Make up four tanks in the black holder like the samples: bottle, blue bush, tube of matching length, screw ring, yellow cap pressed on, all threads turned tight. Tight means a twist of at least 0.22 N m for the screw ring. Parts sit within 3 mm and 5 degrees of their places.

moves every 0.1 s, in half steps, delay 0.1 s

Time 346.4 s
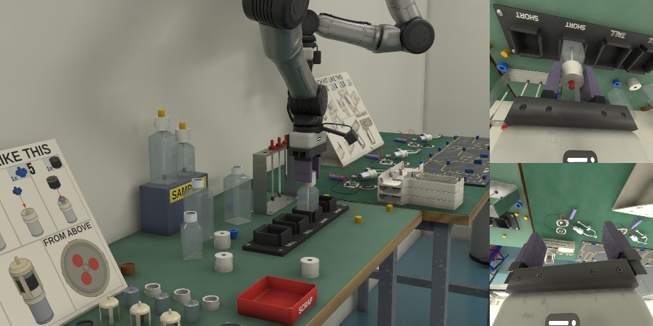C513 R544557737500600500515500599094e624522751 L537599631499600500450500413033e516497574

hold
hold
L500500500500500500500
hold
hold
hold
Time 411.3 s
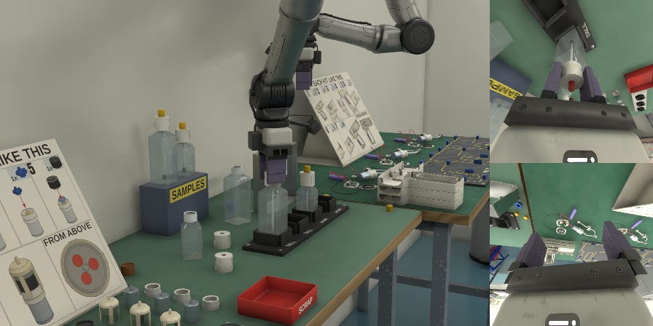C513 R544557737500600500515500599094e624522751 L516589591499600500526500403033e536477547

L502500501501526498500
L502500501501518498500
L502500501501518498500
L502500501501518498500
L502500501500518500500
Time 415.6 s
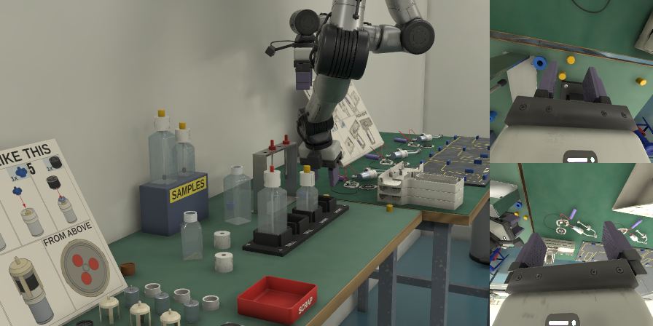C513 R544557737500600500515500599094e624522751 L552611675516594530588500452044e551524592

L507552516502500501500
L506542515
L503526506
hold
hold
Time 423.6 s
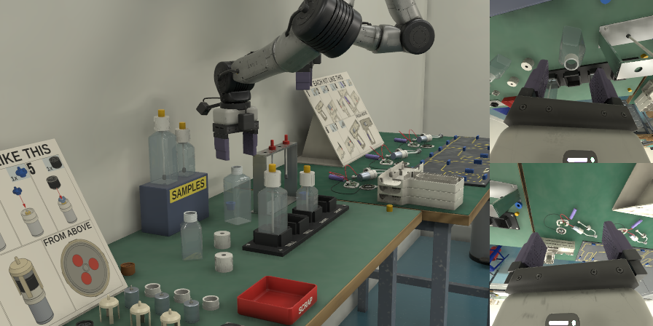C513 R544557737500600500515500599094e624522751 L497587633500600500577500564070e541509571

L503580499
L501564498
L501542498
L500520500
hold
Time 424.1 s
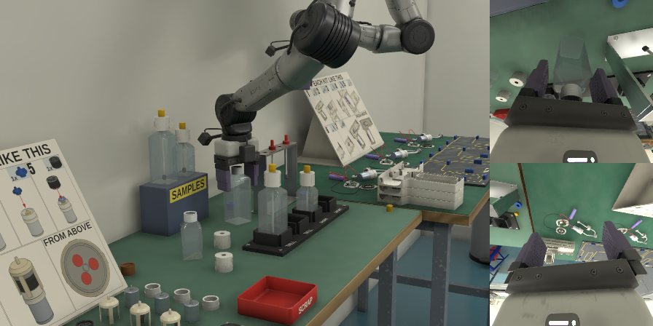C513 R544557737500600500515500599094e624522751 L497604633500600500577500564070e542515579

L500502500
hold
hold
L500498500500500500473
hold
hold
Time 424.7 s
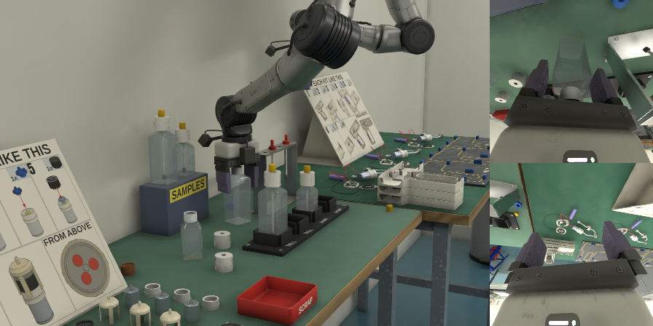C513 R544557737500600500515500599094e624522751 L497604633500600500577500564070e542515580

hold
hold
hold
L501494498500498500500
L507464495500492500500
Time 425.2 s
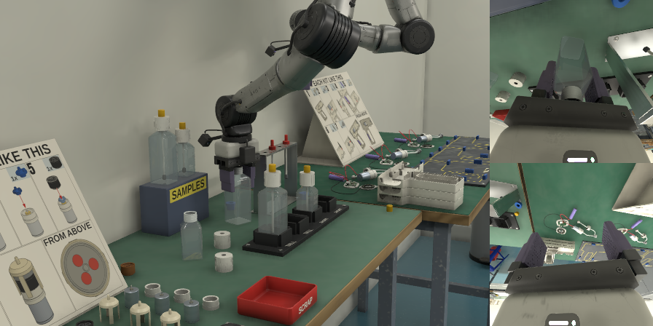C513 R544557737500600500515500599094e624522751 L497604633500600500577500564048e542515580

L518434487500486500494
L548436463500476500500
L579456439500470500500
L602482424500466500500
L602498424500468500500
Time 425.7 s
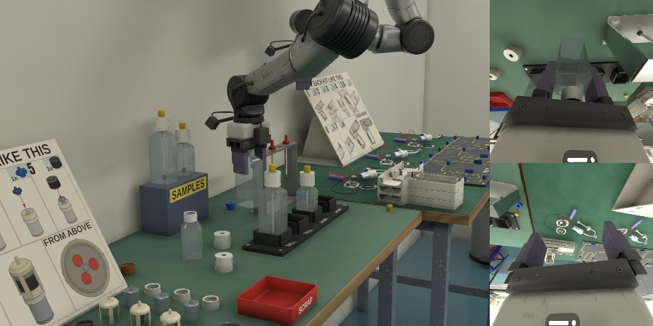C513 R544557737500600500515500599094e624522751 L504592628500600500567500574048e550509567

L589504435500474500500
L567504450500482500500
L535502474
L511502492
hold
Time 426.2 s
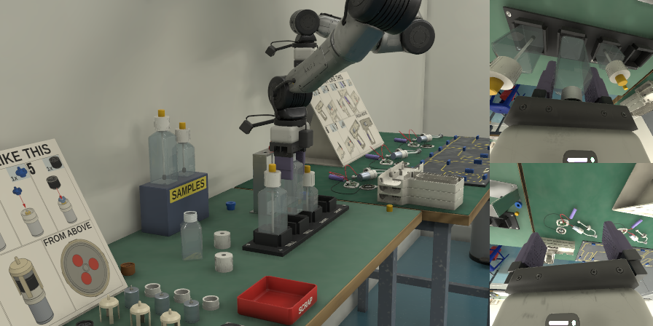C513 R544557737500600500515500599094e624522751 L526592611500600500548500588048e564499555

hold
L501500498
L501504498
L500510500
L502512501
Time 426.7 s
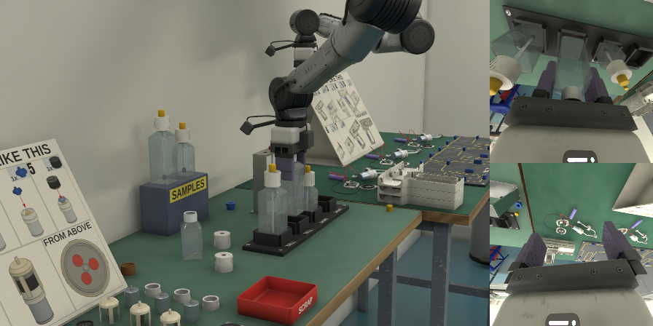C513 R544557737500600500515500599094e624522751 L527592611500600500548500588048e564499555

L500512500
L500510500
L500510500
L500512500
L500512500
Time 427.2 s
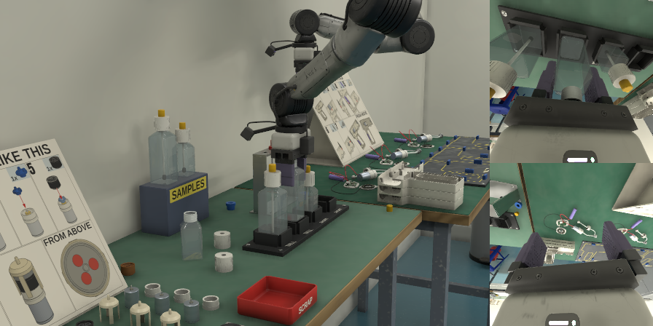C513 R544557737500600500515500599094e624522751 L527596611500600500548500588048e565501557

L500512500
L500510500
L500510500
L500512500
L500512500
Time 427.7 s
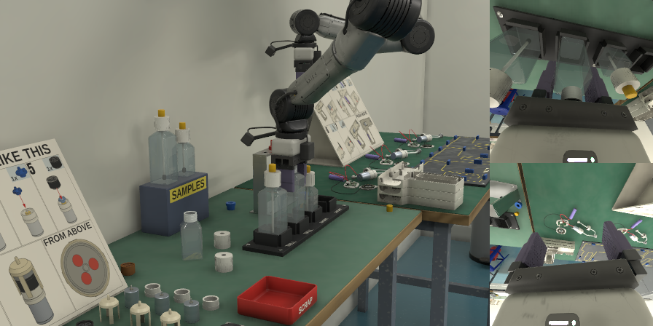C513 R544557737500600500515500599094e624522751 L527599611500600500548500588048e565502558

L500510500
L500510500
L500512500
L500510500
L500500500
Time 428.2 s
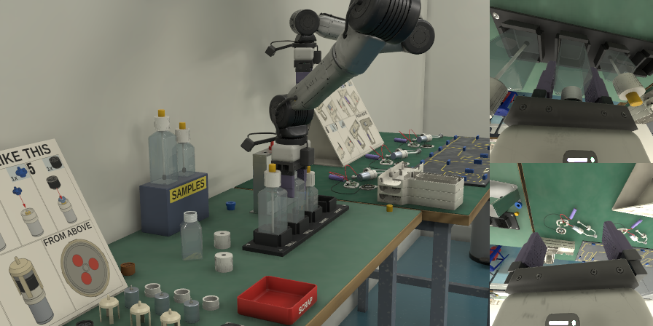C513 R544557737500600500515500599094e624522751 L527601611500600500548500588048e565504560

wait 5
L500500500500500500512
hold
hold
hold
hold
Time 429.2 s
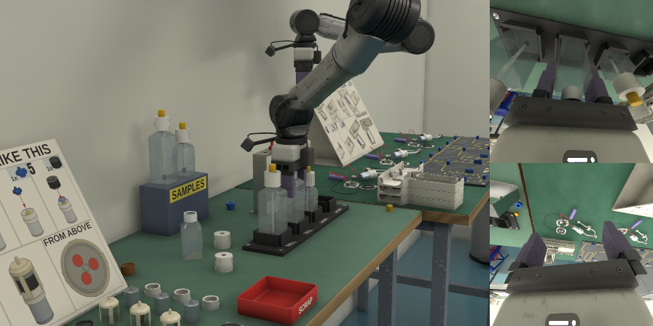C513 R544557737500600500515500599094e624522751 L527601611500600500548500588049e565504560

hold
hold
L500472500
L499434502
L481420522500514500500
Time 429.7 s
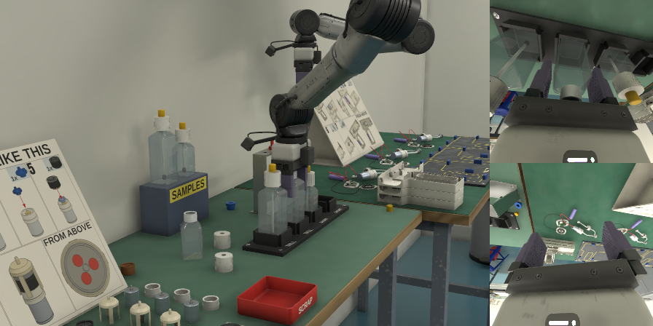C513 R544557738500600500515500599094e624522751 L527599611500600500548500588060e565503558

L461430554500532500500
L439446585501546498500
L431460599501552498500
L425466603500556500500
L425468603500556500500
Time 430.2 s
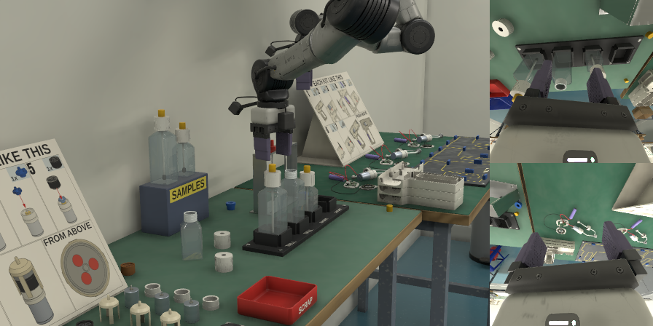C513 R544557737500600500515500599094e624522751 L516583626500600500572500569060e554504561

L424476604500556500500
L426488605500556500500
L434524594500556500500
L445566575500556500500
L468602546500556500500
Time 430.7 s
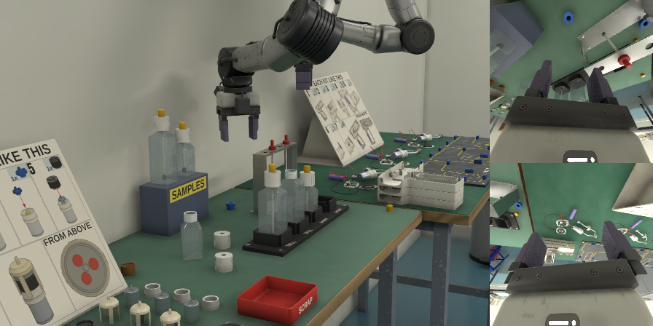C513 R544557737500600500515500599094e624522751 L496580654500600500597500523060e532514583

L486620522500554500500
L498612504500544500500
L501592498502532501500
L502558496502518501500
hold
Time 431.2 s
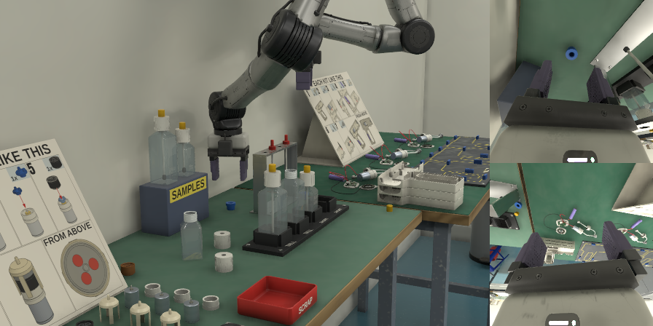C513 R544557737500600500515500599094e624522751 L491605661501600499598499482060e527518600

hold
hold
hold
L501530498499500502479
L501556498
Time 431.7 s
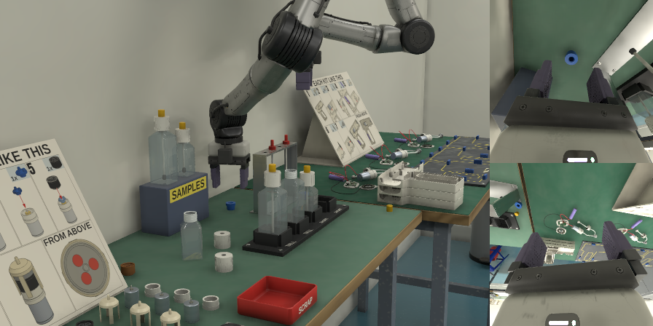C513 R544557737500600500515500599094e624522751 L492610660501600500597499477060e527519601

L504556500
L502540501
L499522497
hold
L500500500
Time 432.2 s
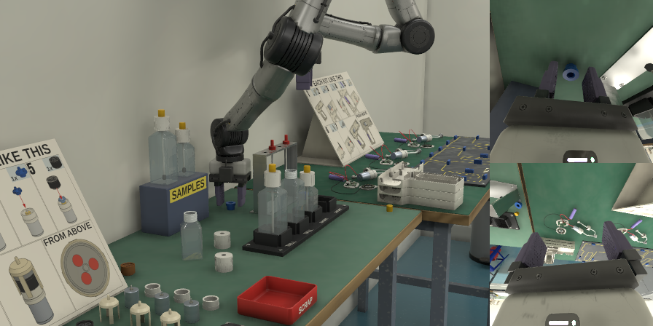C513 R544557737500600500515500599094e624522751 L492621660500600500597500477039e528521610

hold
hold
hold
L500500500500500500479
hold
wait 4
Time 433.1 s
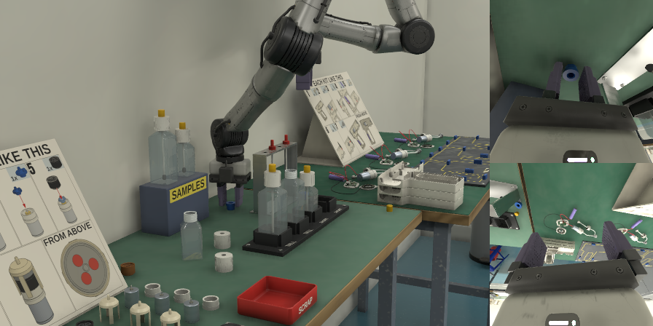C513 R544557737500600500515500599094e624522751 L492621660500600500597500477026e528521610

hold
hold
L500478500500500500493
L500438500
L499400497
L499376497
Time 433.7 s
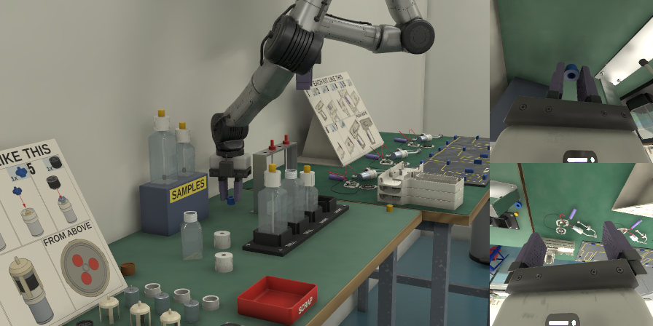C513 R544557737500600500515500599094e624522751 L492618660500600500597500477024e528520605

L506368489e484462421
L521374470
L542400441
L563444411
L578478392
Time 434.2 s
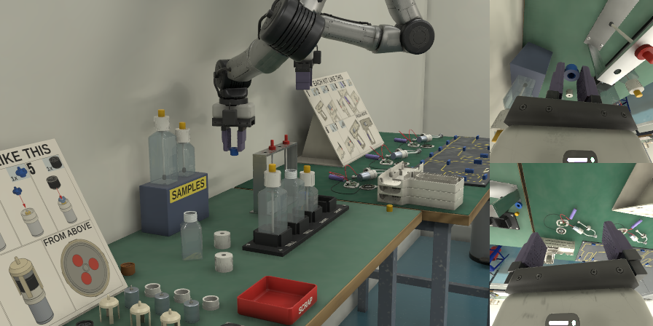C513 R544557737500600500515500599094e624522751 L496583654499600500597501477024e527511582

L583496386
L583504386
L581506387
L575504397
L561504415
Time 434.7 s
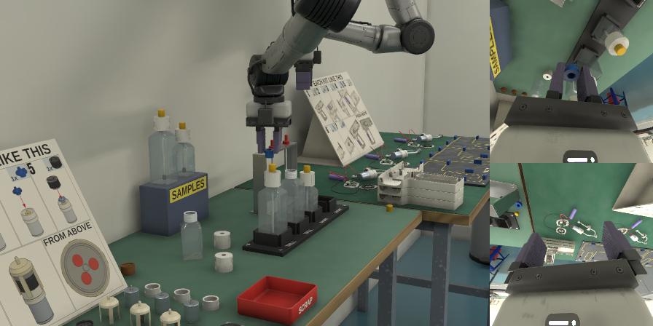C513 R544557737500600500515500599094e624522751 L517581624500600500597500477024e542496557

L540502444
L518500476
hold
hold
hold
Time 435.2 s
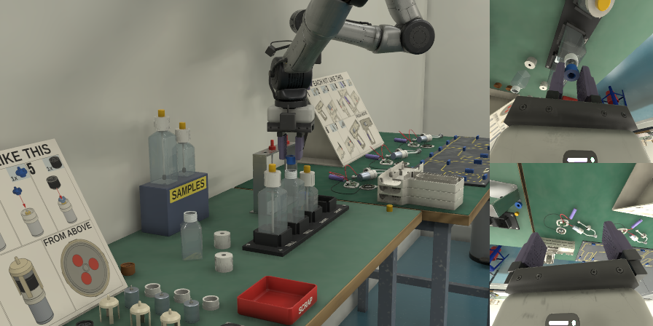C513 R544557737500600500515500599094e624522751 L527582611500600500597500477024e547487549

L498516499
L499530497
L503532499
L502526501
L500516500
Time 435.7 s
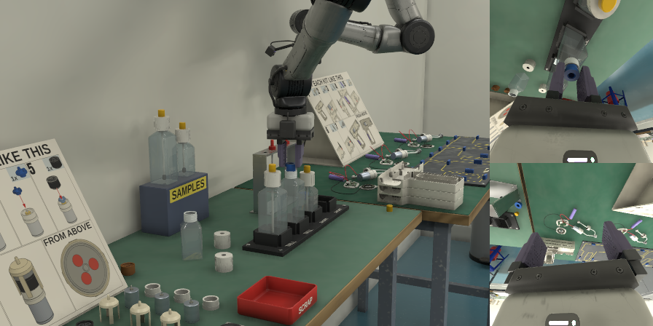C513 R544557737500600500515500599094e624522751 L527586611500600500597500477024e548490550

hold
hold
hold
L502502501500500500511
hold
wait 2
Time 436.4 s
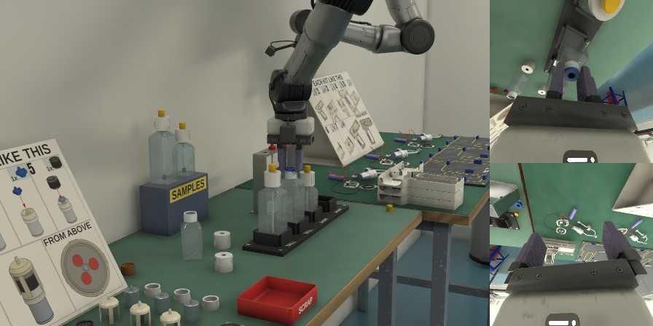C513 R544557737500600500515500599094e624522751 L526588611500600500597500477024e548491551

hold
hold
L498482508
L496450523
L489442553
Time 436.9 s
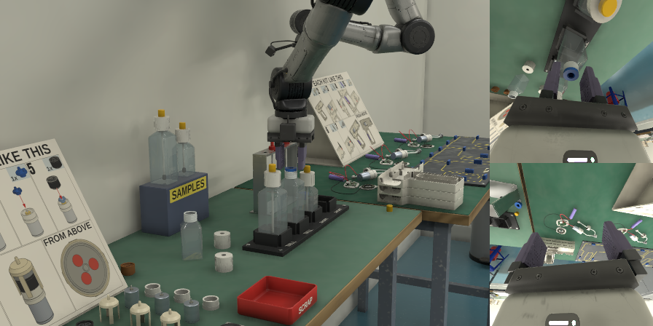C513 R544557737500600500515500599094e624522751 L526586612500600500597500477035e548491551

L484458592
L478476623
L478484632
L478486627
L481486626
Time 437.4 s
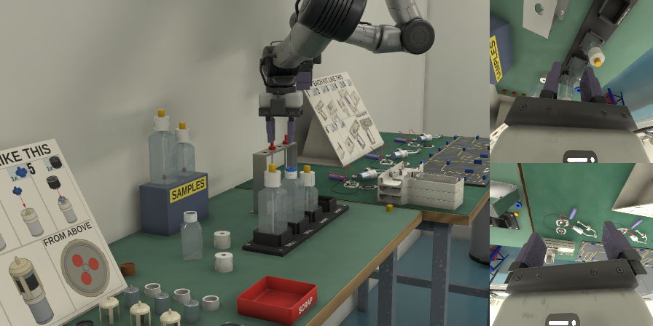C513 R544557737500600500515500599094e624522751 L523577636500600500597500477035e542502562

L482486616
L485490594
L489492560
L497496526
hold
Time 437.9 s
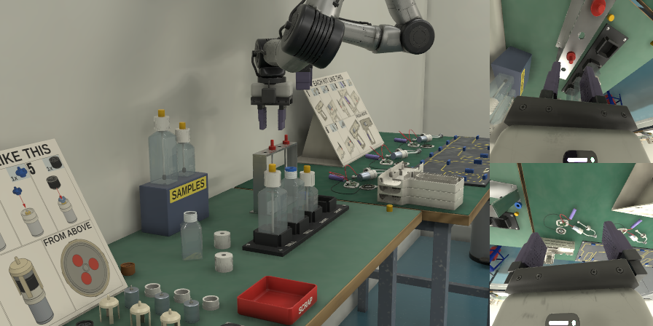C513 R544557737500600500515500599094e624522751 L518574664500600500597500477035e536516584

hold
hold
L500526500501502498487
L499550497
L502550496
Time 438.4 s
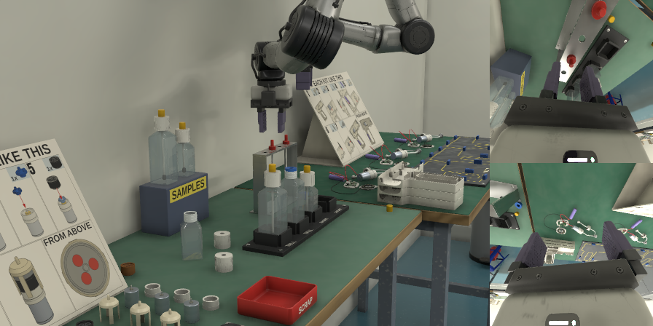C513 R544557737500600500515500599094e624522751 L518577664501600500597499476033e536516585

L501536498
L500518500
hold
L500500500
hold
L500500500500500500478
hold
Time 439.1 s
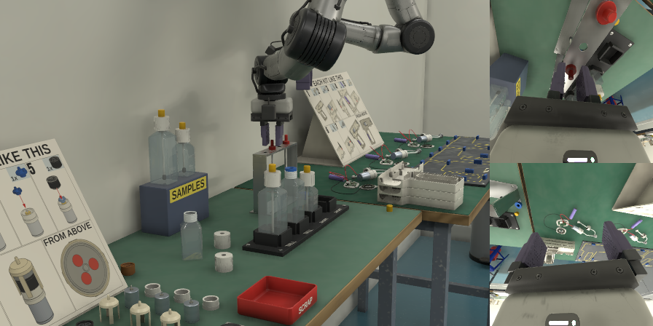C513 R544557737500600500515500599094e624522751 L518584663501600500597499476022e537517586

hold
hold
hold
hold
hold
hold
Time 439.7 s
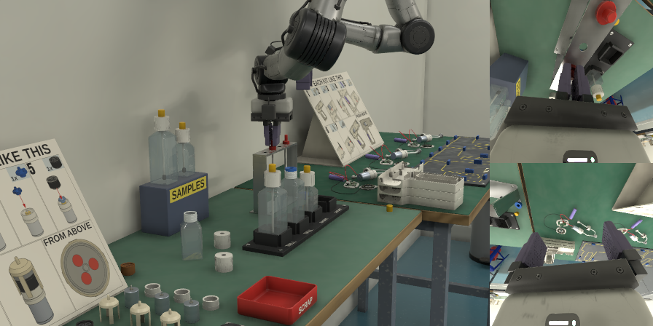C513 R544557737500600500515500599094e624522751 L518584663501600500597499476007e537517586

L500494500
L500464500
L498428499
L498398499
L500382500e470478484
L500376500500498500500
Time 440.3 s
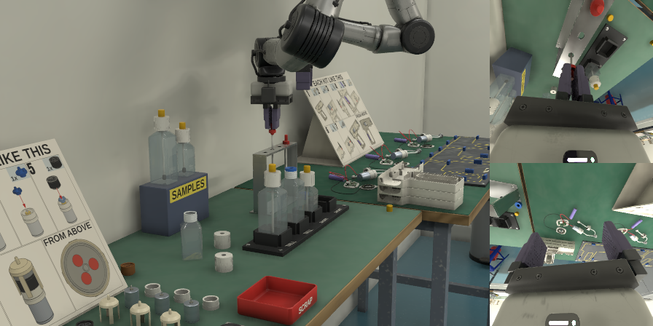C513 R544557737500600500515500599094e624522751 L518570663500600500597500476007e535515584

L497378494500494500500
L491394467498478499500
L481418435498462499500
L478462403500454500500
L481502385500452500500
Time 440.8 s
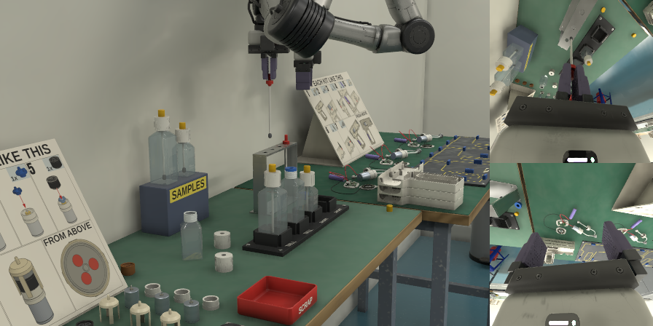C513 R544557738500600500515500599094e624522751 L516541657500600500600500491007e530508577

L497520377500452500500
L518524380500452500500
L539524384500452500500
L552522394500456500500
L550516413500466500500
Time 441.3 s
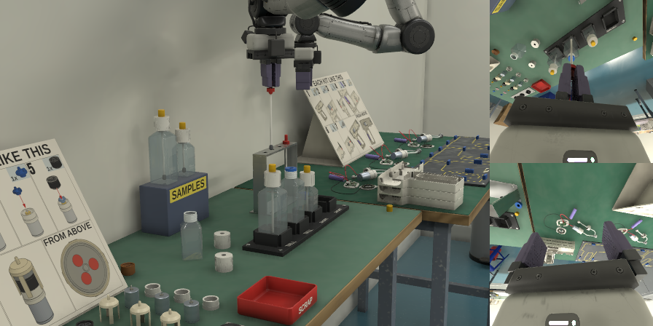C513 R544557737500600500515500599094e624522751 L518545625500600501594500535007e546487549

L540512435498478499500
L523506467498488499500
L509502489500496500500
hold
hold
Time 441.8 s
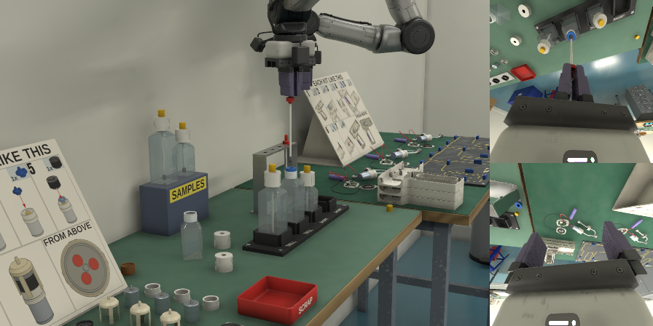C513 R544557737500600500515500599094e624522751 L526547611500600500585500552007e553471539

L500514500
L501528498
L503534499
L502536501
L500550500
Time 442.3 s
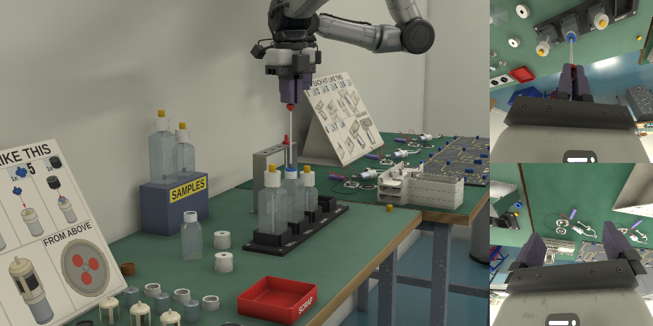C513 R544557737500600500515500599094e624522751 L527552611500600500585500552007e553474540

L500564500
L499576502
L499582502
L499584502
L500580500
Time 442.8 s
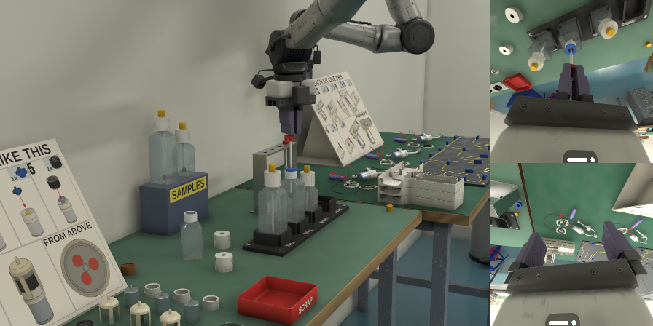C513 R544557737500600500515500599094e624522751 L527568611500600500585500552007e556485545

L500560500
L500538500
L498518499
hold
hold
